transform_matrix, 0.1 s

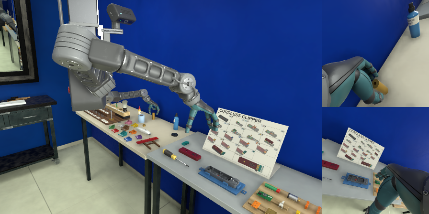R 392 -509 1217, 0 0 -100, 100 0 0, 96, tips 15 -12 123, 21 106 124, 4 106 125, -13 107 122. L 585 515 920, -1 0 -100, -99 16 1, 45, tips 15 -17 124, 24 -77 125, 6 -77 125, -10 -40 66. Base. Camera -50 -1126 1534, 38 88 -30, 92 -39 3
right matrix: -0.001 1.000 0.000 0.392 1.000 0.001 0.001 -0.509 0.001 0.000 -1.000 1.217; gripper: 0.096; thumb: 0.015 -0.012 0.123; index: 0.021 0.106 0.124; middle: 0.004 0.106 0.125; ring: -0.013 0.107 0.122
left matrix: -0.161 -0.987 -0.007 0.585 -0.987 0.161 -0.001 0.515 0.002 0.006 -1.000 0.920; gripper: 0.045; thumb: 0.015 -0.017 0.124; index: 0.024 -0.077 0.125; middle: 0.006 -0.077 0.125; ring: -0.010 -0.040 0.066
base: 0.000 0.000 0.000

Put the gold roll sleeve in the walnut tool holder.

left matrix: -0.161 -0.987 -0.007 0.585 -0.987 0.161 -0.001 0.515 0.002 0.007 -1.000 0.920; gripper: 0.038; thumb: 0.015 -0.023 0.124; index: 0.024 -0.071 0.125; middle: 0.006 -0.071 0.125
